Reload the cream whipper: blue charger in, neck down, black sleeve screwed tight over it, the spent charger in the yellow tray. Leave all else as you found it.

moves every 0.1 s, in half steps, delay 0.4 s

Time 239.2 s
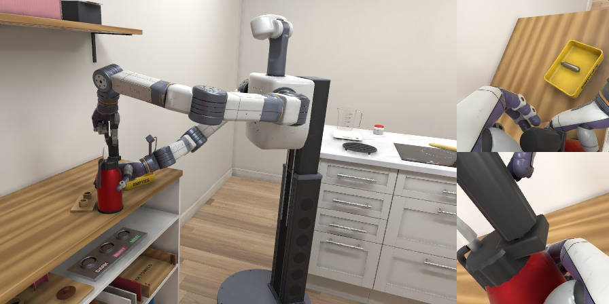C517 R407612510469539413406499533070t515505624i521589625m504591625r488592622l474589609e467599623 L409577520513598482558478422042t515482624i523425625m506425625r490460565l479461559e489536480

L499500496501376502500
L500500497500374500500e480464537
L500500497500376500500
L500498497500376500500
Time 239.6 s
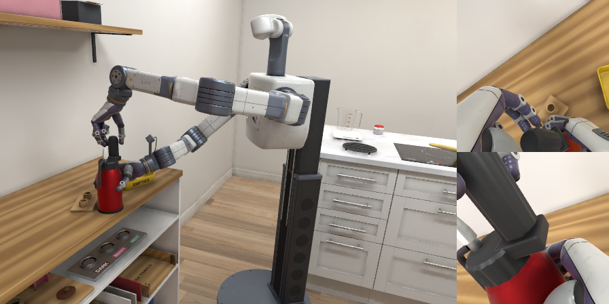C517 R407612510469539413406499533070t515505624i521589625m504591625r488592622l473589609e467599623 L409577520521598497597479488042t515482624i523425625m506425625r490460566l479461559e493529475

L502500499500380500500e464488559
L503500500499394498500t500493500i500506500m500506500
L503500500499434498500t500488500i500511500m500511500
L502500499500470497500t500492500i500508500m500507500
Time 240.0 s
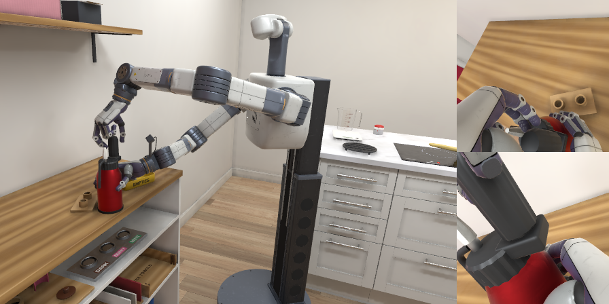C517 R407612510469539413406499533070t515505624i521589625m504591625r488592622l473589609e467599623 L409577520514598515568479570042t515482624i523425625m506425625r490460566l479461559e489522483

L502500499502492499500t501492498i500502499m500502499r500500499l500500499
Lt503478493i499507497m500506496r500500497l500500498
Lt504466487i498514496m500513494l501500497
L499500498500510500500t504468487i498515495r500500497
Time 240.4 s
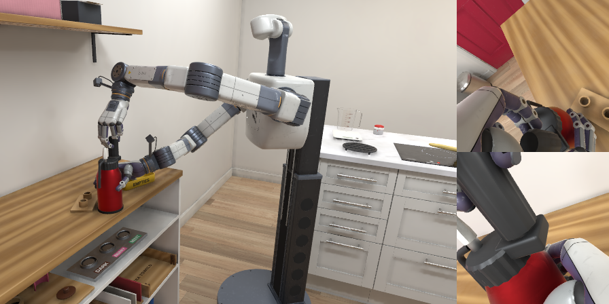C517 R407612510470539413406499533070t515505624i521589625m504591625r488592622l473589609e467599623 L409577520505598520526480594029t514476625i524432626m506432625r490460566l479461559e485522491

L497500500500544500500t504467487i498518495m499517494r500500497l501500497e515494479
L497500500500582500500r500500497
L498500501500610500500r500500497l500500498
L498500501500620500500t505466486r500500497l500500498e534514442
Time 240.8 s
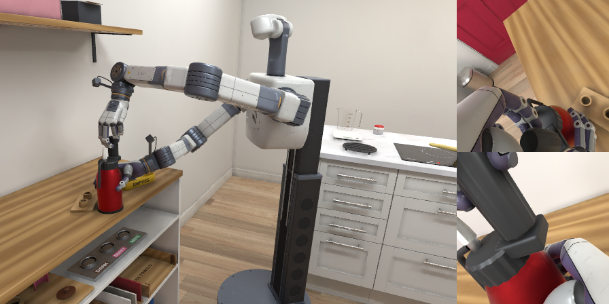C517 R407612510470539413406499533070t515505624i521589625m504591625r488592622l473589609e467599623 L409577520505598520525479594027t514473624i524431625m506431624r490460563l479461557e485522491

L497500502502622499500
L498500504502624499500r499499498l500499498
L499500506502624499500e518534467
L501500504503624500500
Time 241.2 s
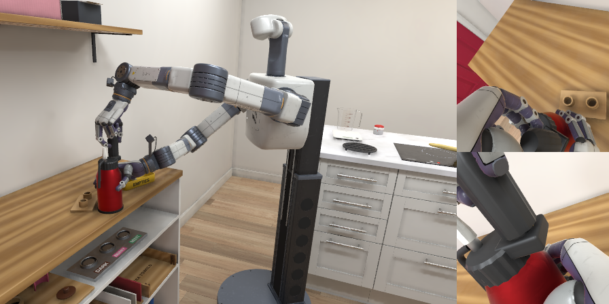C517 R407612510470539413406499533070t515505624i521589625m504591625r488592622l473589609e467599623 L409577520515598514571480567026t515473624i524432625m505432625r491460560l479461554e488522485

L501500504503622500500t502467486r500499499l500499499
L502500503502620499500e490534507
L502500503500620500500
L504500505500622500500t501467486r500499499l500499499
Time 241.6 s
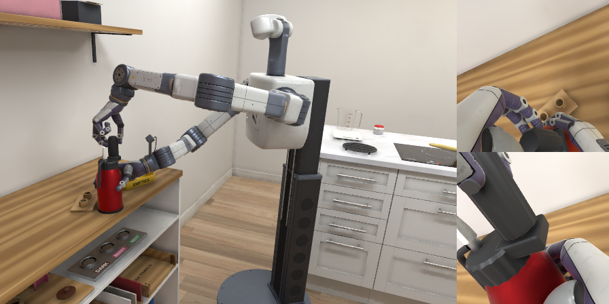C517 R407612510469539413406499533070t515505624i521589625m504591625r488592622l473589609e467599623 L409577520521598498598479493026t517473624i525432625m505432625r490459557l479460552e493527476

L502500503500616500500
L504500502499610498500e458508561
L504500502499596498500
L504500502497582500500
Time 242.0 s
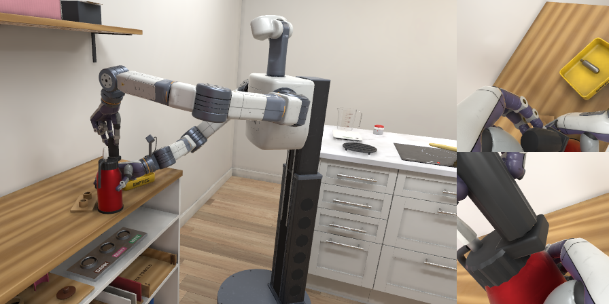C517 R407612510469539413406499533070t515505624i521589625m504591625r488592622l473589609e467600623 L409577521511598483555480419026t516473624i525431625m505432625r490458556l478459551e490535479

L504500499497572500500
L504500499497564500500t497467487i497519494r500499500
L504500499499542498500
L502500499499520498500t494467487
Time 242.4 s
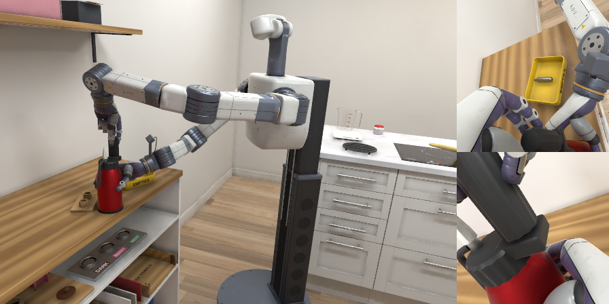C517 R407612510469539413406499533070t515505624i521589625m504591625r488592621l473589609e467600623 L409577521498598480494480402025t519473624i524431625m504433625r490458556l478458551e482537490

hold
Lt492468486m502514494
L503500498497502500500
Lt490467486
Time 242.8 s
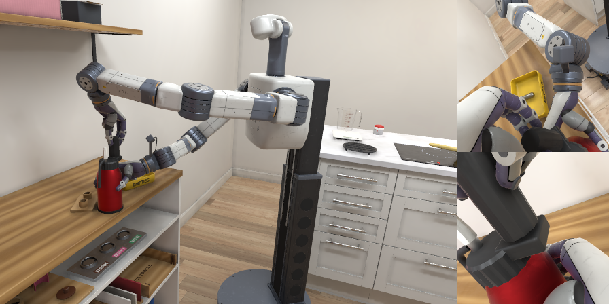C517 R407612510469539413406499534070t515505624i521589625m504591625r488592621l473589609e467600623 L409577521492598482466480408025t521472624i523431625m504434625r490457556l478458551e479536496

hold
Lt494483495i499510498m501507497
L503500498497500500500t501500500i500501500m500501500
Lt500502500i500498500m500498500
Lt500503500i500496500m500495500
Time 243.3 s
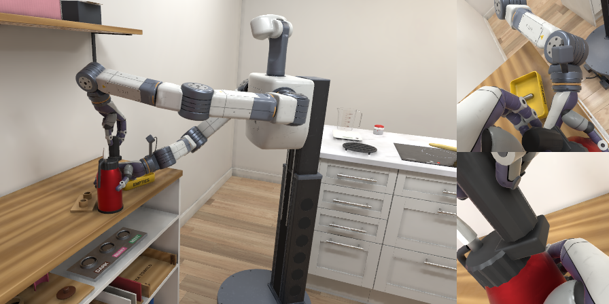C517 R407612510468539414406499534070t515505624i521589625m504591625r488592621l473589609e467600622 L409577521492598482466480408025t521473624i523431625m505434625r490457556l478458550e479536497

L502500499497486500500t498508500i500492500m500491500r500501502l500501501
R500500500 L500500500499460498500t496508500i500494500m501491500r500503503l501502505e515494469
L498500501500440500500t495505500i501499500m502495500r500502506l500501504
L497498500500430500500t496501500m501499500r500501504l501502504
L497500500501444502500t497487500i500512500m501511500r500500507l501501505
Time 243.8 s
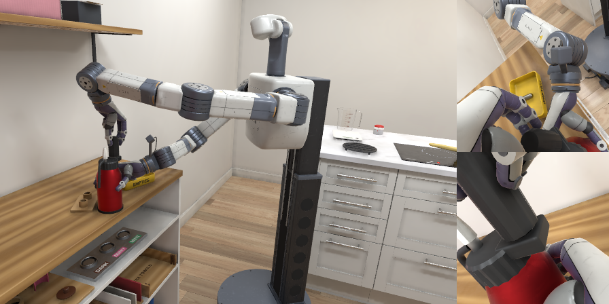C517 R407612510469539413406499533070t515505624i521589625m504591625r488592621l473589609e467600623 L409577521492598481466479408031t521476624i523429625m504431625r490457556l478458550e479536496

L497500500501466502500i500512500r500500505
Rt501543492m500487499r501492501l500501500 Lt499493500i500504500l500500503
Lt501491497i499504498m500502498r499500500l500499500
L500500500t503477492i498510496m499508496r500500497l500500498
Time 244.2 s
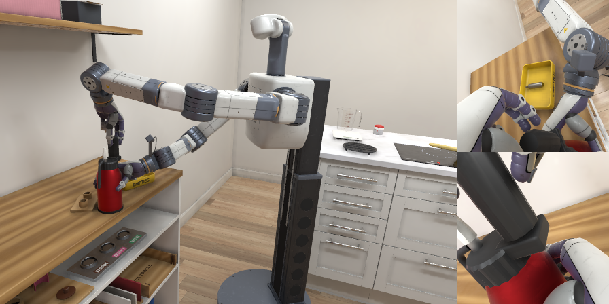C517 R407612510469539413406499533070t515505624i521589625m504591625r488592621l473589609e467599623 L410577521500598479497479402044t516483624i524424625m506423625r490460561l478460555e483536489

Rr500493500l499498501 Lt504465486i498517495m499514494
Li498517495m499515494r500500497l501500497
Lt503466487i498519495m500517494r500500497
Rl501500500 L500498500500514500500r500500497l501499498
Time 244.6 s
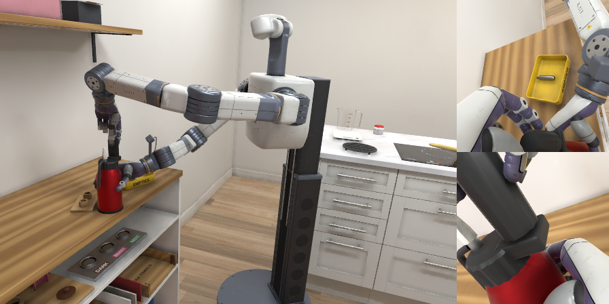C517 R407612510469539413406499533070t515505624i521589625m504591625r488592622l473590609e467599623 L409577521502598479512479403029t515476625i524431625m507431625r490460566l479461559e485536486

L502498499500540500500t503466486r500500497l500500498
L503500500499548498500
L502500503499532498500i497519494r500499497l500500498
hold
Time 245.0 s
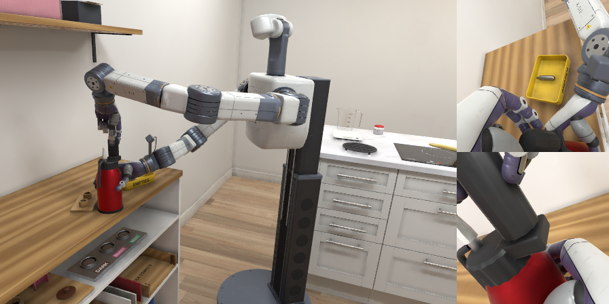C517 R407612510470539413406500533070t515505624i521589625m504591625r488592622l472589609e467599623 L409577521502598480512480403026t516473624i524432625m506431625r490460562l479460556e484537486

Lt497466486r500499498l500499498
L502500499
L502500499497506500500t496466486m500515494r499499499l500499499
L502500499497530500500
